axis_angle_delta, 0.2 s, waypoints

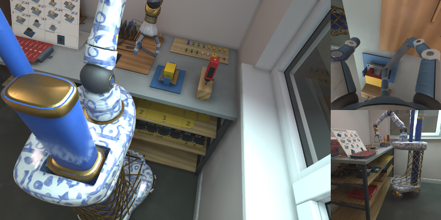R 491 -41 984, -23 10 -97, 88 -41 -25, 115, tips 0 -71 147, 56 28 148, -56 27 148. Base. Camera -395 -291 1628, 62 6 -78, 22 -97 10

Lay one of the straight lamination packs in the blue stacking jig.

position: -1.0 -4.3 0.0; rotation: -0.03 -0.08 -1.00 17.6; gripper: 10.1; thumb: 0.0 0.0 0.0; index: -1.6 -0.4 0.1; middle: 1.7 -0.3 0.1
base: 0.0 0.1 0.0
